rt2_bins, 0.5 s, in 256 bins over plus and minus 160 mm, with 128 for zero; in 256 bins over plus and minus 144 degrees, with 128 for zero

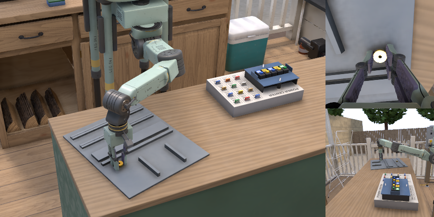R 786 -333 889, 0 0 -100, 14 -99 0, 23. Base. Camera 2031 -745 2005, -75 34 -56, 41 91 2

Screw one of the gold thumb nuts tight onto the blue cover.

0 128 130 158 128 128 128 254 128 128 128
